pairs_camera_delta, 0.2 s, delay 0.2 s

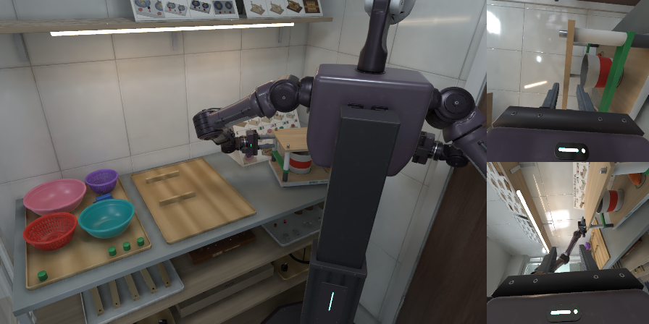R 579 -78 1238, -87 -27 42, -3 87 50, 44. L 134 -96 1513, 98 -8 16, 0 88 48, 34. Base. Camera 823, 2 -88 -48

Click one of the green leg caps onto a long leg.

R: position x=+0 y=+0 z=+0 | L: position x=-10 y=+7 z=-7 rotation rx=+1.7 ry=+1.3 rz=+2.0 grip=+8 | base forward=+0 left=+0 turn_left=+0.0
